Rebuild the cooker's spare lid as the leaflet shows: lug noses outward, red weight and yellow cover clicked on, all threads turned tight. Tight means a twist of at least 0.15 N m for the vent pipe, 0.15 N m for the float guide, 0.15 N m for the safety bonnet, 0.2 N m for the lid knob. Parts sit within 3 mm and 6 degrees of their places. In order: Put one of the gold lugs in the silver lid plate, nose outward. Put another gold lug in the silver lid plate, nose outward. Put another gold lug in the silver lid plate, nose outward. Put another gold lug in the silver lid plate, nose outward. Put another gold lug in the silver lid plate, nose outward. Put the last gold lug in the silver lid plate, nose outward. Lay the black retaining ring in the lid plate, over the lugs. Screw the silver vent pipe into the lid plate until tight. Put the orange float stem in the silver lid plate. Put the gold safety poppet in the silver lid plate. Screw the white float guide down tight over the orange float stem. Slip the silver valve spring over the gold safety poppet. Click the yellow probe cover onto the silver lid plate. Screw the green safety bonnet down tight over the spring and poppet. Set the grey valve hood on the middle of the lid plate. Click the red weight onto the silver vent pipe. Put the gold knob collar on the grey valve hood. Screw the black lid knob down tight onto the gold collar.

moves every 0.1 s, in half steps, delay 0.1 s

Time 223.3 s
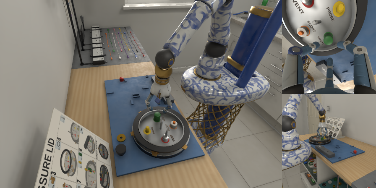C540 R525630391500600500426500567062t500460647i534517646m468521647e577515426

R518502621502440500500
R519508628502436500500
R519516628502436500500
R519522626502438498500m499500500
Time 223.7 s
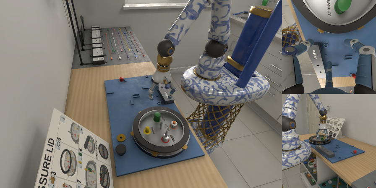C540 R529631416499600499405500530090t500446647i546526646m454527647e579508441

R517528619502442498500
R516534603502450500500
R511534581502460500500
R508532554502474500500
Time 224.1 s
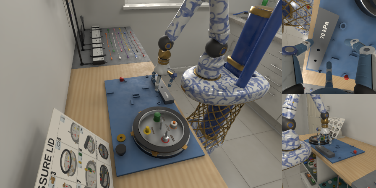C540 R532636439500600499400500492091t500446647i546527646m454527647e578507451

R504526531502486500500
R502512513502494500500
hold
R500500500
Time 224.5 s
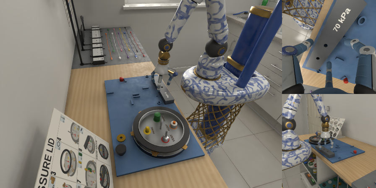C540 R534642449500600500403500474091t500446647i546527646m454527647e574508453

hold
R500502500
R503504496
R505512495
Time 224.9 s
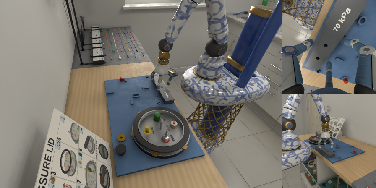C540 R534642449500600500403500474091t500446647i546527646m454527647e574508453

R503522496
R500526498500498498500
R500522500
R500516500500500500500
